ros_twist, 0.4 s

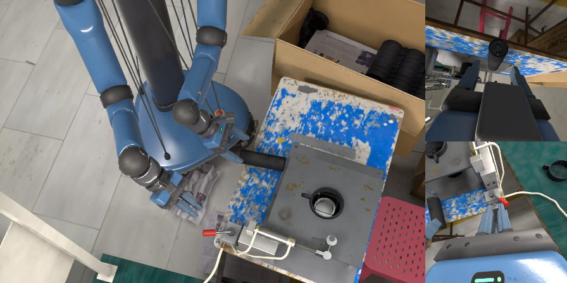R 656 -207 908, 61 35 -71, 50 -87 0, 12. L 533 11 836, 48 48 -73, -70 71 1, 70. Camera 1080 -265 2092, -43 15 -89, 49 86 -9

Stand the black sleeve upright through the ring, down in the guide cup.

right_twist: {linear: {x: -0.021, y: -0.035, z: 0.052}, angular: {x: 0.00, y: 0.00, z: 0.00}}
right_gripper: {position: 0.012}
left_twist: {linear: {x: 0.000, y: -0.001, z: 0.000}, angular: {x: 0.00, y: 0.00, z: 0.00}}
left_gripper: {position: 0.070}
